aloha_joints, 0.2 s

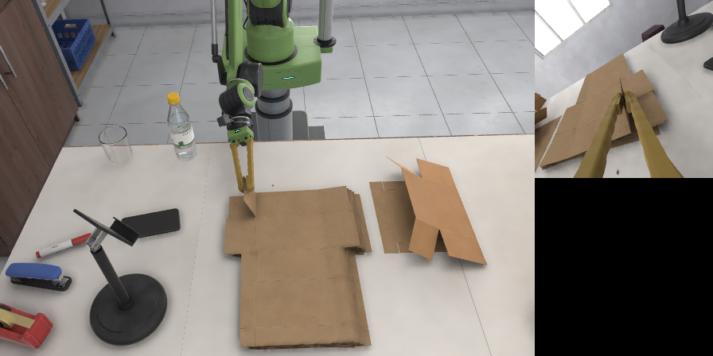R joints 9 33 159 35 26 -19, 809 -55 79, 92 11 -38, -1 -95 -31, 0. Torso joints 135. Camera 1589 49 917, -69 -4 -72, -1 100 -5
[0.157, 0.568, 2.770, 0.618, 0.458, -0.326, 0.00, 0.135]

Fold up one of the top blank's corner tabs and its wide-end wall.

[0.115, 0.525, 2.710, 0.381, 0.477, -0.237, 0.00, 0.135]
